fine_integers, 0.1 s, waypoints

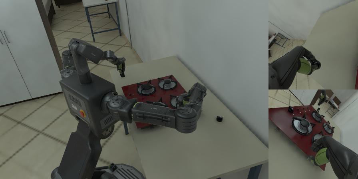R 442 -311 105, 0 0 -100, 33 94 0, 19, tips 16 30 124, 21 63 126, 4 64 126, -13 65 122, -28 66 109. L 535 353 103, 1 0 -100, -94 -34 0, 7, tips 15 -35 124, 21 -57 125, 4 -57 125, -13 -52 122, -28 -54 109. Base. Camera -432 -903 983, 54 63 -56, 70 -70 -11
44218,-31085,10494,5203,30938,-18,1909,1554,2973,12396,2120,6336,12558,358,6428,12550,-1268,6460,12182,-2799,6648,10932,53505,35308,10347,25753,-17986,102,717,1461,-3459,12420,2060,-5651,12508,432,-5700,12539,-1252,-5207,12189,-2756,-5410,10922,0,0,0

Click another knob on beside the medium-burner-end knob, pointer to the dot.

46982,-34335,10794,7434,30499,-24,1812,1564,3018,12306,2122,6330,12560,358,6455,12479,-1266,6479,12180,-2791,6655,10930,51513,31843,11240,26658,-16611,79,0,1525,-4911,11905,2051,-4739,12156,397,-5212,12353,-1253,-5202,12190,-2793,-5397,10920,0,0,0
